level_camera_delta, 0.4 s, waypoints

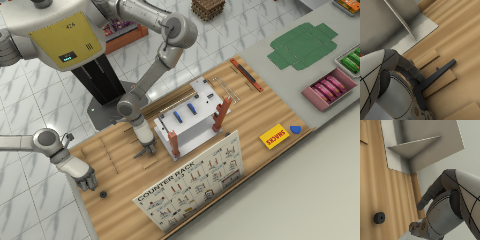R -372 778 48, -2 81 -59, 94 -18 -29, 14, tips 15 29 134, 16 72 136, 7 47 80, -11 43 71. L -177 893 248, 1 100 -1, -54 1 84, 56, tips 13 -14 134, 25 -87 136, 7 -87 136, -11 -44 71. Base. Camera 1701, -2 92 38, 100 2 0

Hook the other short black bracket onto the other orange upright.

R500500500t500500500i500500500m500500500r500500500 L500501500500500500479t501495500i500506500m500506500r500500500 B500500500
